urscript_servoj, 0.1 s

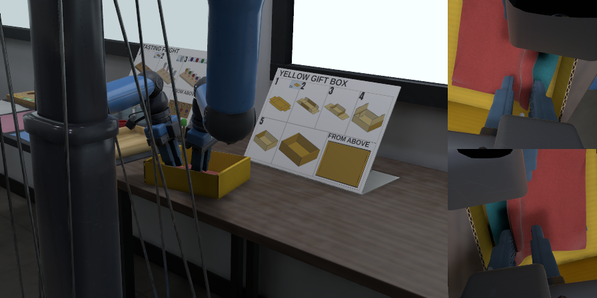R joints -51 6 88 5 -80 -54, 351 149 58, 9 25 -96, 96 23 15, 22. L joints 14 -23 115 14 -84 -92, 331 226 56, 20 -19 -96, -96 -23 -15, 22. Torso joints 757. Base. Camera -687 -894 553, 70 65 -29, 68 -73 1
servoj([-0.8888, 0.1120, 1.5370, 0.0894, -1.3897, -0.9390]) # right
rq_move(195) # right
servoj([0.2506, -0.3955, 2.0149, 0.2391, -1.4708, -1.6100]) # left
rq_move(195) # left
set_torso([0.757])
set_base([0.000, 0.000, 0.0000])

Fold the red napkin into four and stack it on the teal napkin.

servoj([-0.8812, 0.1236, 1.5519, 0.1172, -1.4559, -0.9371]) # right
servoj([0.2503, -0.3803, 2.0345, 0.2357, -1.5546, -1.5897]) # left
